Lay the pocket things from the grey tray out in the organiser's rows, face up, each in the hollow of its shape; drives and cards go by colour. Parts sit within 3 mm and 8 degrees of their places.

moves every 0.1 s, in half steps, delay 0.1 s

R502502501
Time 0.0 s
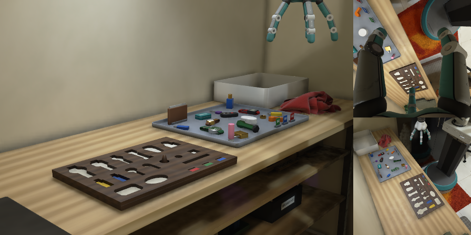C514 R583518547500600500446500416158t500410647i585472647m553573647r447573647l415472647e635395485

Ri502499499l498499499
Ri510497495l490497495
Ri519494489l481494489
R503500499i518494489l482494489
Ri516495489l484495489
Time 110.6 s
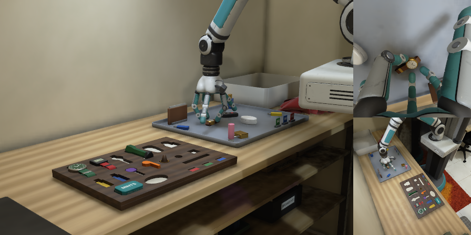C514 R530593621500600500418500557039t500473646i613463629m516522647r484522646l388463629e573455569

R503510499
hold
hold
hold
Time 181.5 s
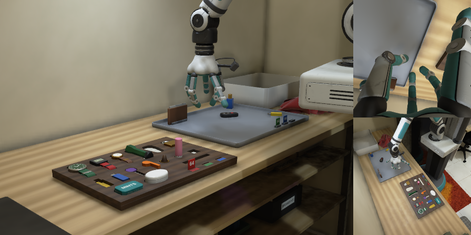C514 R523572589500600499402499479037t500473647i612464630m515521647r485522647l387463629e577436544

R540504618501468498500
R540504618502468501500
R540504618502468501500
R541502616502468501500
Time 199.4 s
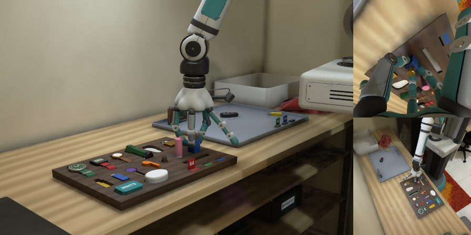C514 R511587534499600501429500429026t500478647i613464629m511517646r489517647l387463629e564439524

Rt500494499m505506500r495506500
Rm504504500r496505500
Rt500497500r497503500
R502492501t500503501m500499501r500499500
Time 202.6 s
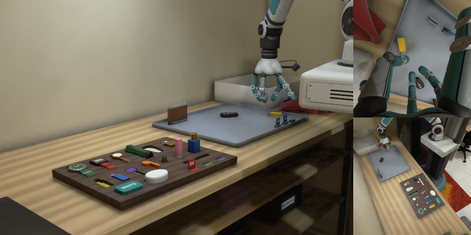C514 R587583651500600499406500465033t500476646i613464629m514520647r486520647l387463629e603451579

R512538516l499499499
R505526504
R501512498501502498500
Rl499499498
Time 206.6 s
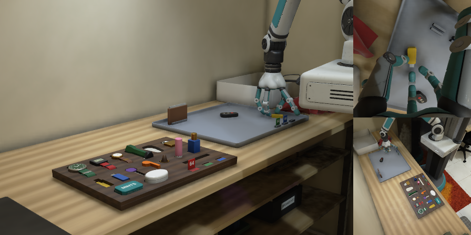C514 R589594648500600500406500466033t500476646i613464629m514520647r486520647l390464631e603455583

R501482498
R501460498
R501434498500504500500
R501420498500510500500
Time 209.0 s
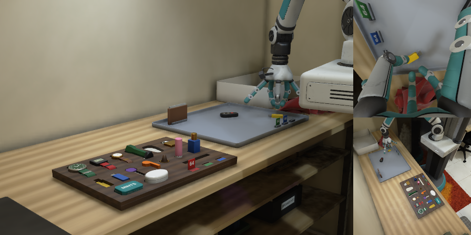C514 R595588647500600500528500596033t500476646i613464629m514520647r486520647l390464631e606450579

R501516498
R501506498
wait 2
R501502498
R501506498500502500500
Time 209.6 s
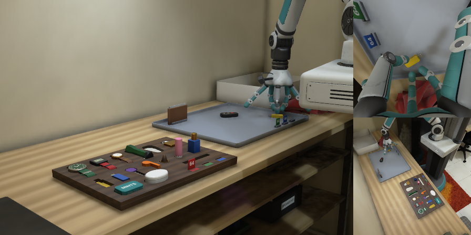C514 R595591647500600500529500596033t500476646i613464629m514520647r486520647l390464631e606452581

R501510498
R501512498
R500512500
R500510500
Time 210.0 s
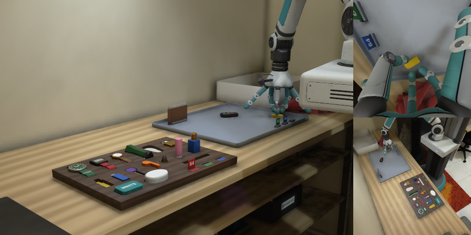C514 R595593647500600500530500595033t500476646i613464629m514520647r486520647l390464631e606454582

R501510498
R501510498
R501510498
hold
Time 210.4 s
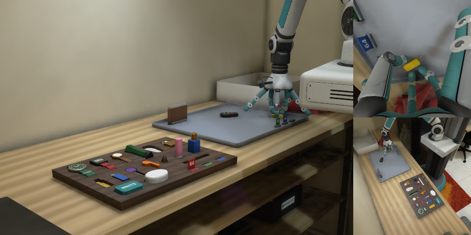C514 R595595647500600500530500595033t500476646i613464629m514520647r486520647l390464631e606455583

hold
hold
Rt500508500m496495500r504495500
hold
Rm496495500r504495500
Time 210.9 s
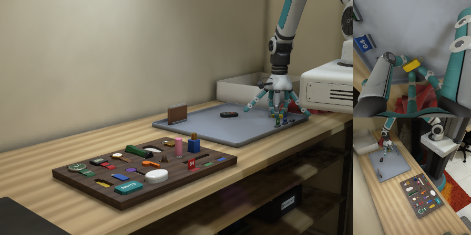C514 R595596647500600500530500595031t500477647i613464629m514519647r486519647l390464631e606455583

Rm498496500r503496500
Rt500503500m497494499r504494499
Rt500504499m496492498r505492498
Rt500506498m495491497r505491496
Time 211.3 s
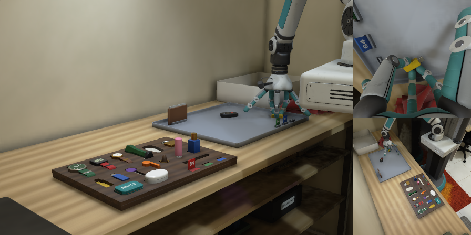C514 R595596647500600500530500595021t500482647i613464629m511515648r489515648l390464631e606455583

Rt500508496m495491495r505490494
Rt500510495r503493495
Rt500512493m497494496r502494496
hold
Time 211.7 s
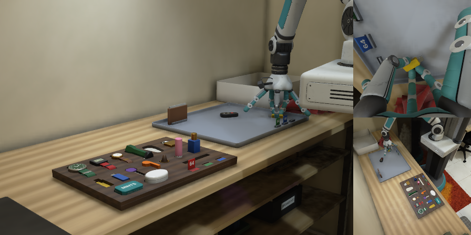C514 R595595647500600500530500595017t500481648i613464629m509513647r491513647l390464631e606455583

hold
R498482493
R490464484
R474452464500502500500
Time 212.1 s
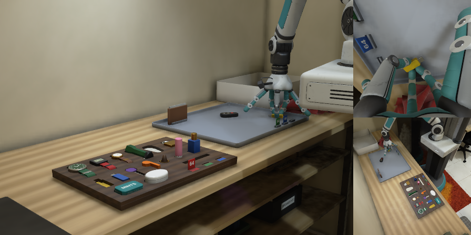C514 R595594646500600500530500595018t500483647i613464629m509514648r490514647l390464631e606454583

R456450442500506500500
R439454422500506500500
R430462410500506500500
R425468405500508500500
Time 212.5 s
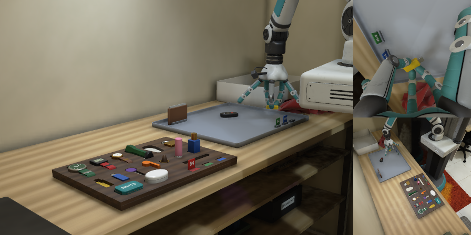C514 R586584635500600500533500594018t500483647i613464629m509514648r490514647l390464631e602444572

R425474405500508500500
R425478405499508502500
R426482403497508501500
R424486402497508501500
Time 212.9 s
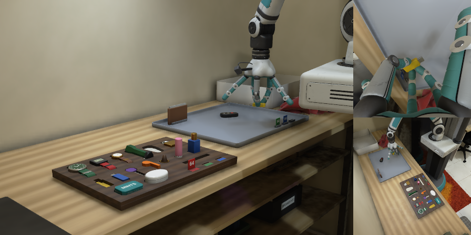C514 R570578615500600501539499592018t500483647i613464629m509514648r490514647l390464631e596436559

R424488402499506502500
R424490404499506502500
R424492404497508501500
R422494402497508501500
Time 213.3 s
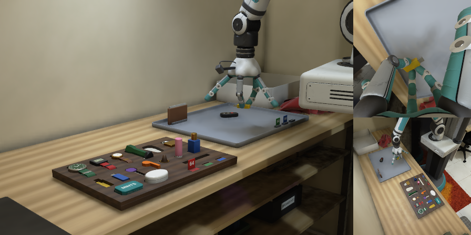C514 R553575594500600501543499590018t500483647i613464629m509514648r490514647l389464631e591431547

R422496402499508502500
R424498402500508500500
R424498404498508499500
R422500404497508501500
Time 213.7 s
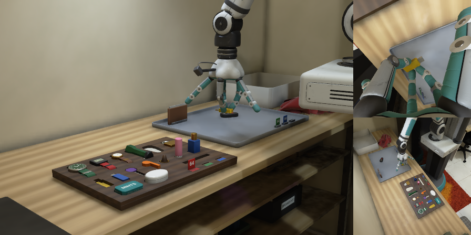C514 R536573573501600501549499587018t500483647i613464629m509514648r490514647l389464631e585430537

R422502404499508502500
R424504404499508502500
R422504404497506501500
R422504404497506501500
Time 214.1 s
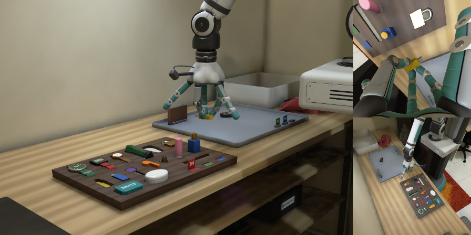C514 R519573552501600501554499584018t500483647i613464629m509514648r490514647l389464631e577431529

R424506404497508501500
R424508404497508501500
R424508404499508502500
R424510404499508502500
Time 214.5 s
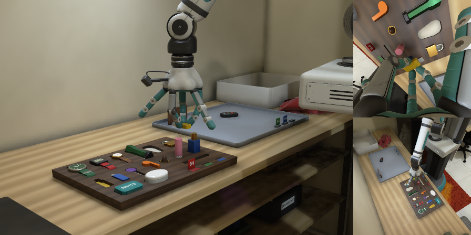C514 R502574531501600500559499581018t500483647i613464629m509514648r490514647l389464631e568436521

R424512404499508502500
R425514405497508501500
R425516405497506501500
R425520407499506502500
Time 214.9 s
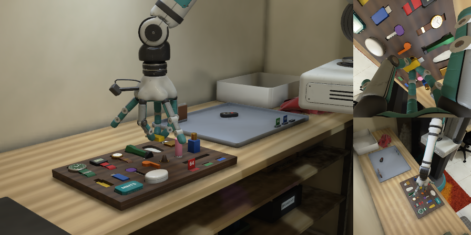C514 R487576513501600501563499578018t500483647i613464629m509514648r490514647l389464631e557443512

R427522407499508502500
R432526411499508502500
R438528419499506502500
R449532435499504502500
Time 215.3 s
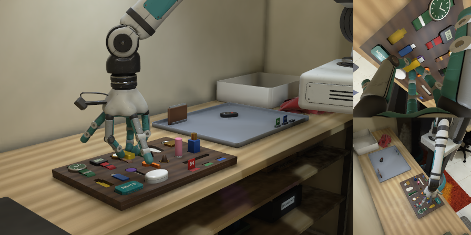C514 R469581490501600501568499574018t500483647i613464629m509514648r490514647l389464631e547456503

R463532452497504501500
R479530472
R492524487
R499514496499500502500
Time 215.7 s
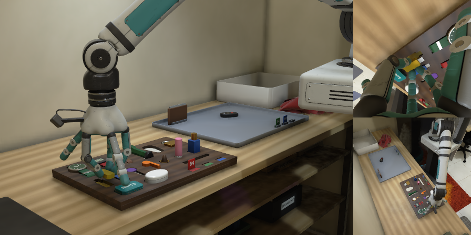C514 R460587480501600500570499572018t500483647i613464629m509514648r490514647l389464631e541467497

hold
hold
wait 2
R503500503
hold
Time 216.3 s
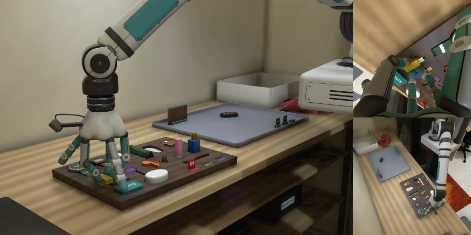C514 R460590478500600500570500572018t500483647i613464629m509514648r490514647l389464631e540468497

hold
R504500501
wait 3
R502500501
R501502503500498500500
R501506503
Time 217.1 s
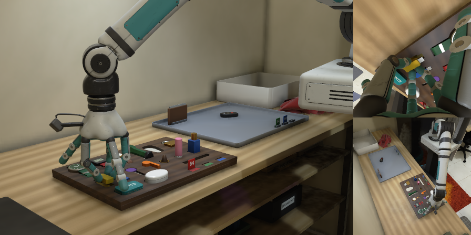C514 R460590479500600500570500572018t500483647i613464629m509514648r490514647l389464631e540468497

R502508501
R503510499
hold
R502504501
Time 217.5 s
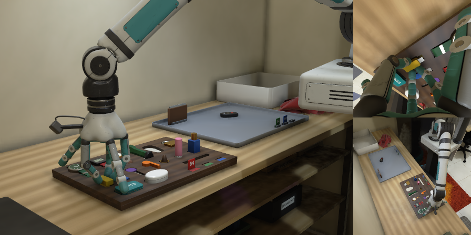C514 R460591479500600500569500572018t500483647i613464629m509514648r490514647l389464631e540469497

hold
Rt500501500m500498499r501499499l499500499
Rt500502500m501497499r501498499
Rt500501499m500499499r501499499
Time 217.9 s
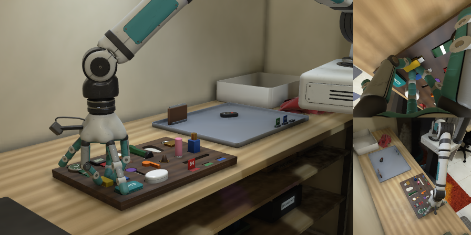C514 R460592479500600500569500572018t500483647i613464629m509514647r490514647l389464631e540469497

Rt500501499m499500500r500499500l499499499
Rt500500499m499500500r499500500
Rm500501500l498499498
Rt500500499r499501500
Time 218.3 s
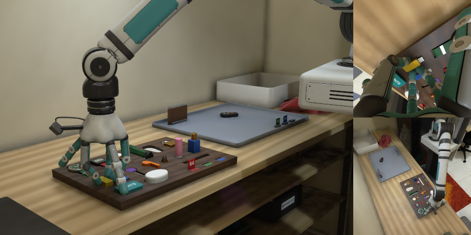C514 R459591479500600500569500572021t500481647i613464629m510515647r490515647l390464632e540469497

Rt500499500m501502500r498501500
Rt500495500m504505500r496505500
Rt500493500m506507500r494506500l498500498
Rr495506500l497499497
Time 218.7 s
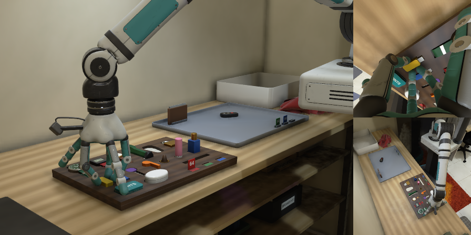C514 R460592479500600500569500572023t500480647i613464629m510516647r489516647l390464632e540469497

Rt500495500m504504500r497503500
R505490504t500505500m498496500r503496500
R510472509500498500500t500505500m497496500r503496500
R526458525500492500500t500505500m497496500r503496500
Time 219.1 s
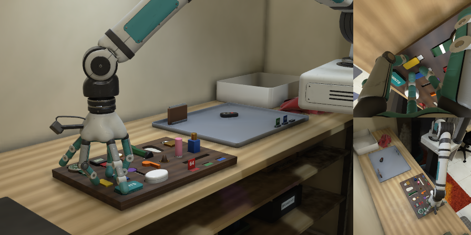C514 R460590479500600500569500572032t500476647i613464629m514520647r486519647l390464632e540469497

R548454547500484500500t500505500m497495500r504495500
R568456570500476500500t500505500m497495500
R580462584500472500500t500509496i498500502m495493496r505493496l499500499
R587468589500470500500t500501500i500499500m499499500r501498500l497499497
